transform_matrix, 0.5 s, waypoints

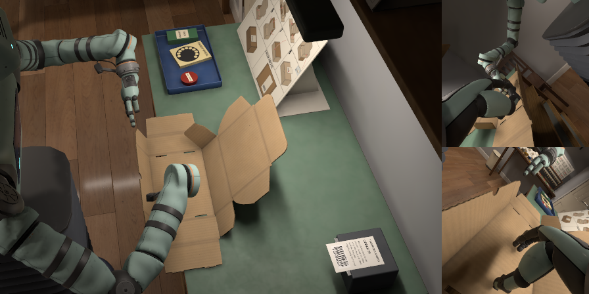R 465 -44 822, 2 -1 -100, 10 100 0, 60, tips 13 3 105, 17 76 105, 4 75 105. L 375 218 866, 5 -34 -94, -11 93 -34, 0, tips 28 -65 80, 24 -92 102, 5 -34 54. Base. Camera 399 -1007 2095, 12 65 -75, 98 -19 -1
right matrix: -0.995 0.099 0.023 0.465 0.098 0.995 -0.005 -0.044 -0.023 -0.003 -1.000 0.822; gripper: 0.060; thumb: 0.013 0.003 0.105; index: 0.017 0.076 0.105; middle: 0.004 0.075 0.105
left matrix: -0.993 -0.109 0.046 0.375 -0.118 0.934 -0.337 0.218 -0.006 -0.340 -0.941 0.866; gripper: 0.000; thumb: 0.028 -0.065 0.080; index: 0.024 -0.092 0.102; middle: 0.005 -0.034 0.054
base: 0.000 0.000 0.000

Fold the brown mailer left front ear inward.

right matrix: -0.998 0.055 -0.003 0.464 0.055 0.998 0.005 -0.048 0.004 0.005 -1.000 0.808; gripper: 0.026; thumb: 0.014 0.028 0.103; index: 0.017 0.058 0.104; middle: 0.004 0.064 0.104
left matrix: -0.993 -0.110 0.040 0.364 -0.117 0.934 -0.337 0.220 0.000 -0.339 -0.941 0.862; thumb: 0.028 -0.065 0.079
